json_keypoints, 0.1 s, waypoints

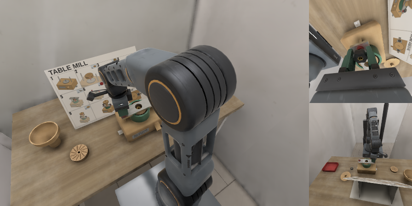R 411 46 162, -1 0 -100, 98 -20 -1, 31. Base. Camera 6 126 662, 56 -33 -76, -51 -86 0
{"arm": {"points": [411.5, 46.4, 282.4, 385.6, 51.2, 162.5, 435.9, 40.7, 162.2]}, "base": [0.0, 0.0, 0.000]}

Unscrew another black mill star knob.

{"arm": {"points": [411.1, 48.4, 281.8, 403.4, 43.3, 161.7, 420.9, 53.1, 161.9]}, "base": [-0.1, 0.0, 0.000]}
